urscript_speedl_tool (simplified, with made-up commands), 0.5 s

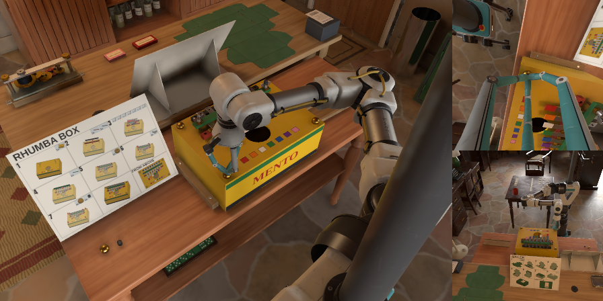R 7 822 637, -2 100 2, -37 -2 93, 0, tips 0 -4 198, 5 4 198, -5 4 198. Base. Camera 1759, 0 76 66, 100 0 0

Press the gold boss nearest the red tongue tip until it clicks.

speedl(in_tool([0.001, 0.004, -0.040, 0.00, 0.00, 0.00]), a=5)
rq_move(255)
set_thumb([0.000, 0.000, 0.000])
set_index([0.000, 0.000, 0.000])
set_middle([0.000, 0.000, 0.000])
set_base([-0.001, 0.000, 0.000])
